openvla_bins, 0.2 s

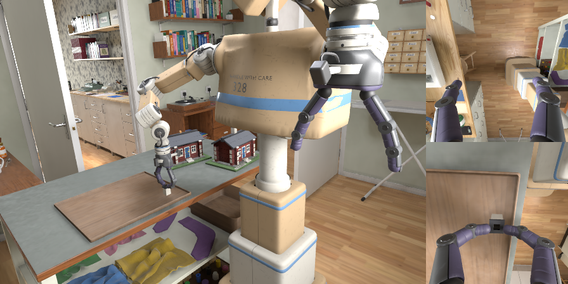R -187 181 1183, 4 95 30, 70 18 -69, 20, tips 0 -19 130, 0 18 131. L 194 14 448, 5 95 30, -71 -17 68, 126, tips 0 75 146, 0 -74 147. Base. Camera 575, -5 -95 -30

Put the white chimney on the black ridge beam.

121 112 147 132 129 131 10 128 128 128 128 128 128 128 128 128 128 128 128 255 128 128 128 128 128 128 128 128 128
